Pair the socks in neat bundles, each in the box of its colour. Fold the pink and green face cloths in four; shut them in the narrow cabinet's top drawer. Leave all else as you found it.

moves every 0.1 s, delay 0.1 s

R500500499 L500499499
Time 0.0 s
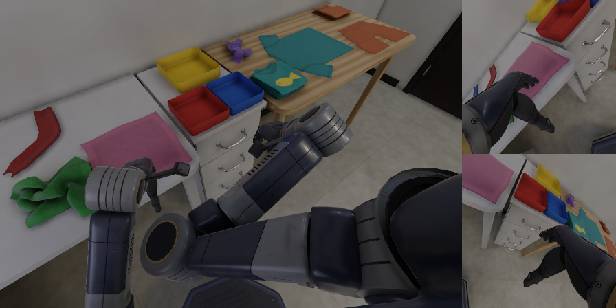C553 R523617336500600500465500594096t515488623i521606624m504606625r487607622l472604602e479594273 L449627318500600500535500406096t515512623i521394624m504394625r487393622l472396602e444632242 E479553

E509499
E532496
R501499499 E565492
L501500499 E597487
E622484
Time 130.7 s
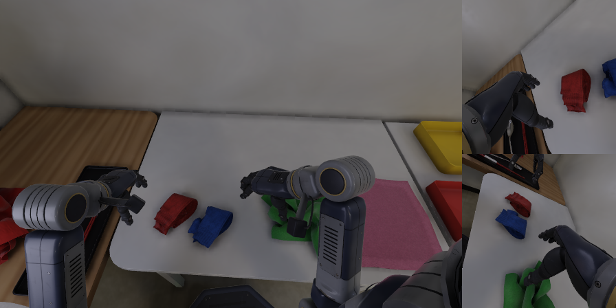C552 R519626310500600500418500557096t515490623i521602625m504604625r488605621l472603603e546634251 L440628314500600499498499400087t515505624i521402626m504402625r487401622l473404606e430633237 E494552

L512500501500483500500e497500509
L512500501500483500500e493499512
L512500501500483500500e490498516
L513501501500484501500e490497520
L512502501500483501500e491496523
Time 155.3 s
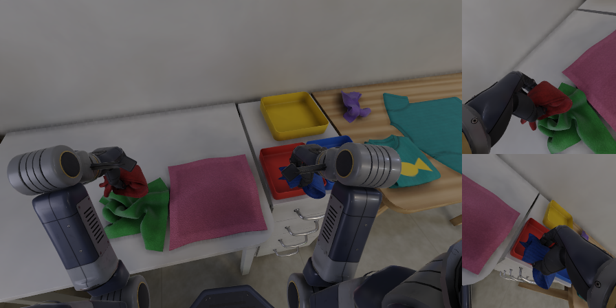C552 R542620326499600500486500599018t515530624i521562625m504562625r488557622l473559609e540633261 L429621327500600500511500401019t515471624i521438625m504437625r487442622l472440609e443632259 E494552

hold
hold
hold
hold
hold
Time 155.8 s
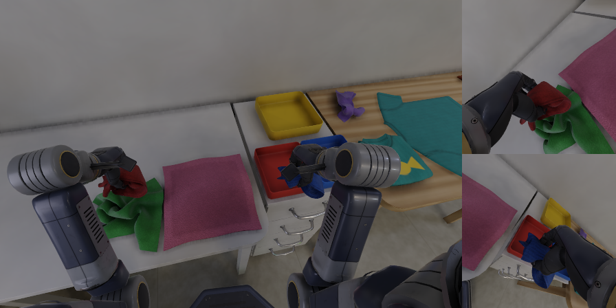C552 R543620326500600500486500599018t515530624i521562625m504562625r488557622l473559609e542633261 L430622327501600500511500401019t515471624i521438625m504437625r487442622l472440609e446632259 E494552

hold
hold
hold
hold
hold
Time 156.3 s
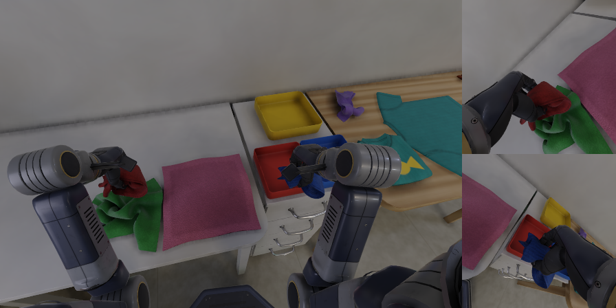C552 R543620326500600500486500599018t515530624i521562625m504562625r488557622l473559609e541633261 L430621327500600500511500401019t515471624i521438625m504437625r487442622l472440609e445632259 E494552

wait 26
R506499503500499500500 L509499501500501500500
R513499509500497500500 L519499504
R520500514500495500500 L530499508500502500500
R525500517500494500500 L538500510500503500500
R526500518500494500500 L541500509500503500500
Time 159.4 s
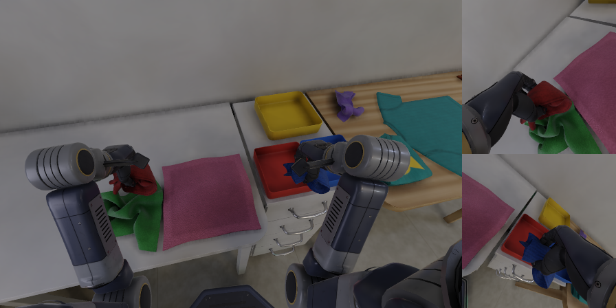C552 R548620330500600500482500598018t515530624i521562625m504562625r488557622l473559609e541632266 L438621329500600500509500400019t515471624i521438625m504437625r487442622l472440609e446632259 E494552

R525500518501494500500 L541499509501503500500
R524500517501494500500 L541499509501504500500
R523500516500493500500 L541499509500504500500
R521500515500493500500 L540500509500503500500
R519500514501494500500 L540500509500503500500
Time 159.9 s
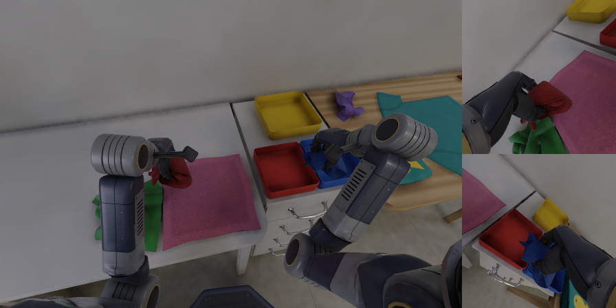C552 R562620340500600500469500595018t515530624i521562625m504562625r488557622l473559609e543627279 L461621334500600500502500400019t515471624i521438625m504437625r487442622l472440609e450630263 E494552

R517500513501494500500 L540499509500503500500
R515501512500494499500 L540499508500503499500
R513501511500494499500 L540500508501503499500
R512500511501494500500 L540500508501503500500
R510500510501494500500 L540499508500503500500
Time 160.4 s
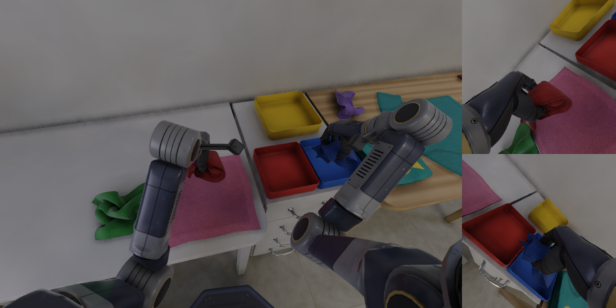C552 R571621348500600500458500591018t515530624i520562625m504562625r488557622l473559609e547623288 L483621340500600500497500400019t515471624i521438625m504437625r487442622l472440609e456627269 E494552

R509501508500495500500 L540499508500504499500
R507502507 L539501507501504499500
R506503507500499499500 L539503507500504500500
R506504507501499499500 L539504507500504500500
R506505507501499500500 L539505507501504499500
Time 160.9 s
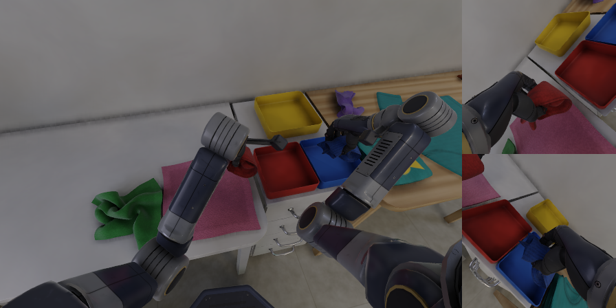C552 R576622353500600500451500587018t515530624i520562625m504562625r488557622l473559609e551620292 L506622344500600500490500401019t515471624i521438625m504437625r487442622l472440609e464622275 E494552

R505506506500499500500 L539506507501504499500
R504507505500499500500 L540507507500504500500
R503508504500498500500 L540508506500504500500
R503508504 L538508506501504499500
R502507503 L533508505501504499500
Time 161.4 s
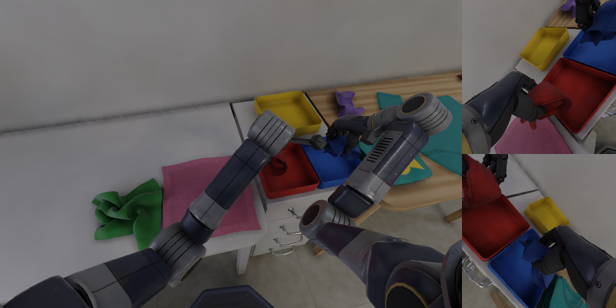C552 R579627357500600500449500586018t515530624i520562625m504562625r488557622l473559609e552620293 L528626349499600499482499402019t515471624i521438625m504437625r487442622l472440609e473616280 E494552

R501505502501499500500 L528507504500503499500
R500504500 L521504503500502499500
R499503500 L515502502501502499500
L507501500
R499499499
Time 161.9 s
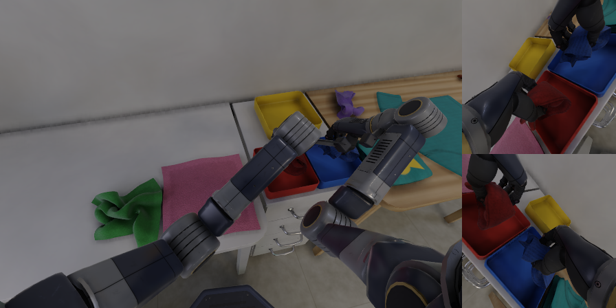C552 R580630358500600500448500585018t515530624i520562625m504562625r488557622l473559609e552620292 L543630351500600500477500403019t515471624i521438625m504437625r487442622l472440609e479610282 E494552

hold
hold
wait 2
L498499499
R499499499
hold
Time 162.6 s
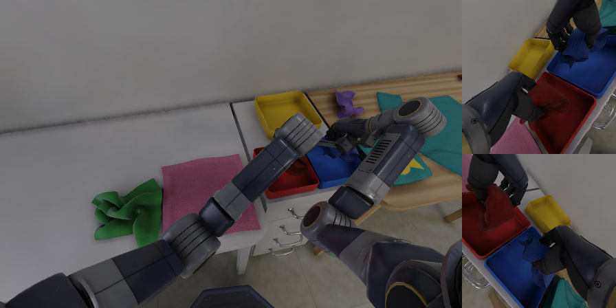C552 R580630358500600500448500585018t515530624i520562625m504562625r488557622l473559609e552620292 L543630351500600500477500403019t515471624i521438625m504437625r487442622l472440609e479611282 E494552

hold
R501503499 L500503499
R502507499 L502507500
R503511500 L503511500
R504514500 L503513499
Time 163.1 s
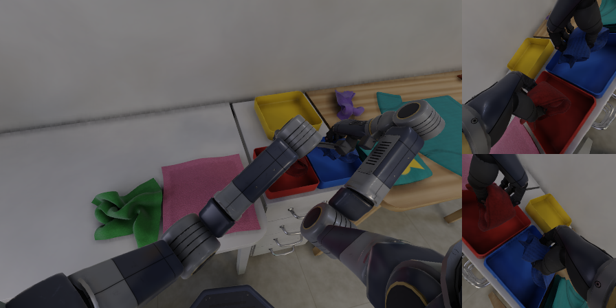C552 R581632358500600500448500585018t515530624i520562625m504562625r488557622l473559609e553621292 L544632351500600500477500403019t515471624i521438625m504437625r487442622l472440609e479611282 E494552

R502515500 L501516499
R500516499 L500516499
R499516499 L499516499
R499516499e496503496 L499516499
R499514499 L499514499
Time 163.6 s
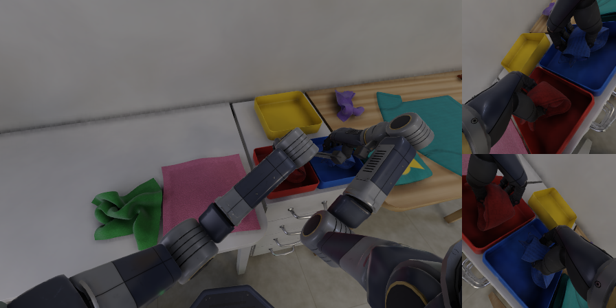C552 R582642359500600500448500585018t515530624i520562625m504562625r488557622l473559609e552623288 L545642351500600500476500403019t515471624i521438625m504437625r487442622l472440609e478613280 E494552

R499511499 L499512499
R500508499 L499509499
R500506499 L499506499
R499503499
L499500499
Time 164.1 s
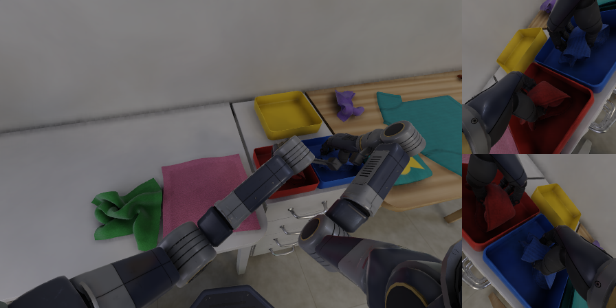C552 R582647359500600500448500585018t515530624i520562625m504562625r488557622l473559609e551624286 L545647351500600500476500403019t515471624i521438625m504437625r487442622l472440609e477614279 E494552

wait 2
Lt500501500
Rt500495501i501505501m500506501r499506501l499506501 Lt499506501i500495501m500494501r500494501l499494501
Rt500482502i501519502m500520502r499522502l498520502 Lt499518502i501481502m500483502r500478502l498480502
Rt500472501i500528501m500526501r500535500l498529499 Lt500526501i500472501m500471501r500466500l499472500
Rt500475499i500526499m500525499r501527499l501525497 Lt500523500i500474499r501473499l501476497
Rm500516498l501515496 Lm500485498l503486496
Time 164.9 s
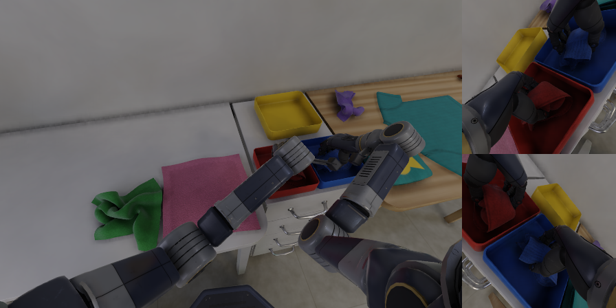C552 R582647359500600500448500585052t515513626i521580627m504580627r487578624l471578611e551624286 L545647351500600500477500403052t515488625i521420627m504420627r487421624l470421611e477614279 E494552

Rr500507499l502507498 Lt500506499r500493499l502491497
Rl501504499 Lr500496499l500493497
Ll499495498
Rl500502499
hold
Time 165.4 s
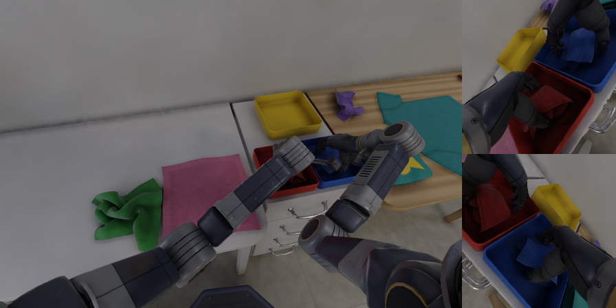C552 R582647359500600500448499585082t515498624i521595626m504596625r487596622l473594607e551624286 L545647351500600500477500403081t515501624i521405625m504405625r488404622l472404606e477614279 E494552

hold
R499494499 L499494499
R499488499 L499488499
R500482499 L499482499
R500477499 L499478499
R499475499 L500476499
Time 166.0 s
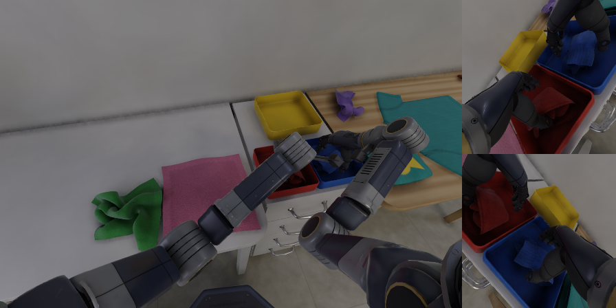C552 R582643359500600500448499585082t515498624i521595626m504596625r487596622l473594607e551623288 L544643351500600500477500403081t515501624i521405625m504405625r488404622l472404606e477614279 E494552

R499476499 L500475499
R499479499 L499478499
R499482499 L499482499
R499486499 L499486499
R499490499 L499490499
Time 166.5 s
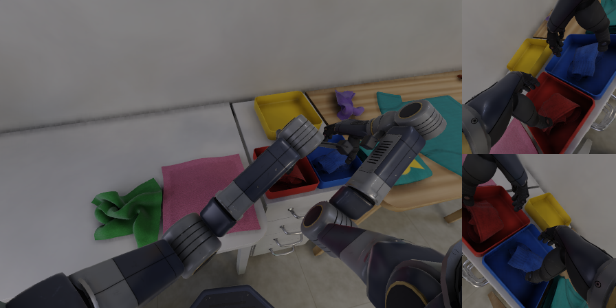C552 R582631359500600500448499585082t515498624i521595626m504596625r487596622l473594607e553620293 L545631351501600500477500403081t515501624i521405625m504405625r488404622l472404606e480610282 E494552

R499494499
hold
L499499499
hold
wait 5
L490498499500499500500t500493500i500507500m500507500r500507500l500503501
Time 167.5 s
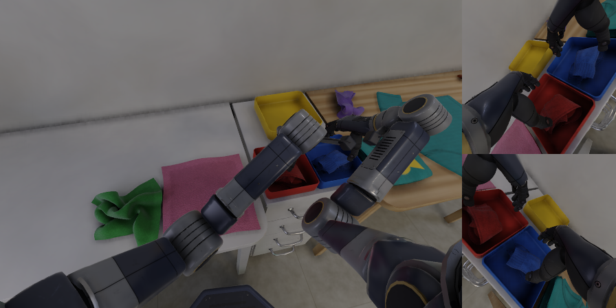C552 R582628359500600500448500585082t515498624i521595626m504596625r487596622l473594607e553619294 L544628351500600500477500403081t515501624i521405625m504405625r488404622l472404606e480609282 E494552

L479497498500497500500t500488500i500512500m500512500r500512500l501508503
L468496498500495500500t500488500i500512500m500512500r500512500l501509502
L459496498500494500500t500489500i500512500m500512500r500512500l500515501
L456496498500494500500t500489500i500512500m500512500r500512500l500513500
L456497498500494500500t500490500i500512500m500512500r500512500l500512500
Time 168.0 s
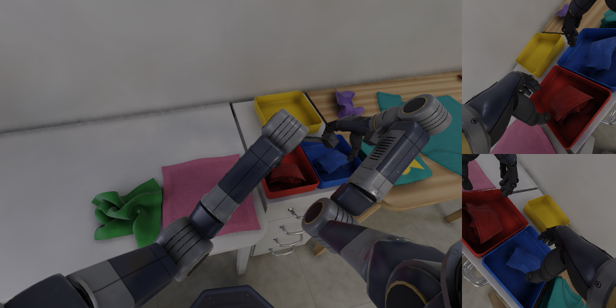C552 R582628359500600500448500585082t515498624i521595626m504596625r487596622l473594607e553619294 L531627351501600500483500401054t515488624i521419625m504419625r488418622l473416609e474614281 E494552

L457498498500494501500t500491500i500505500m500505500r500505500l500506500
R500499499 L457499498499494501500t500496500i500505500m500505500r500505500l500505500
L457499499499494500500t500497500l500503500
L458499499500494500500t500501500i500501500m501500500
L458500498500494501500t501493499i500503499m500501500
